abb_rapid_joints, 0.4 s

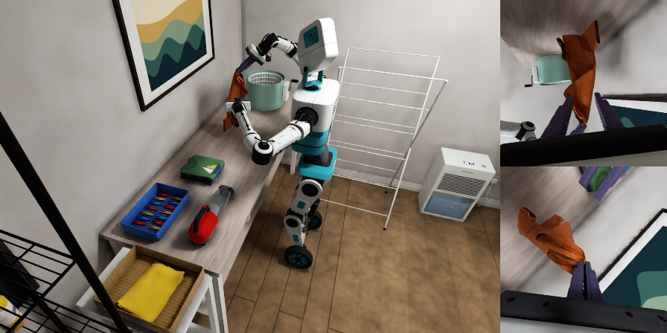R joints 121 33 -75 104 84 -88 -59, 517 -73 459, 70 21 -68, 47 58 66, 3. L joints 86 72 -75 124 119 -28 -24, 469 85 346, 43 -86 -27, 90 44 0, 50. Torso joints 401. Base. Camera -153 1513 1111, 28 -73 -62, -94 -35 0
T_ROB_R: MoveAbsJ [121.4,33.2,-75.1,103.6,84.3,-88.1,-58.5], vmax, fine, tool0;
T_ROB_R: g_MoveTo 3.0;
T_ROB_L: MoveAbsJ [86.1,71.9,-74.8,124.2,118.6,-28.2,-23.7], vmax, fine, tool0;
T_ROB_L: g_MoveTo 49.9;
Set_torso [400.8];
Set_base [0.0,0.0,0.0];

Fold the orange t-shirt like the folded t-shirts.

T_ROB_R: MoveAbsJ [124.2,29.1,-79.8,99.9,80.8,-92.6,-48.8], vmax, fine, tool0;
T_ROB_R: g_MoveTo 1.2;
T_ROB_L: MoveAbsJ [89.3,68.0,-79.4,125.6,105.5,-23.9,-10.2], vmax, fine, tool0;
Set_base [-0.2,0.0,0.0];
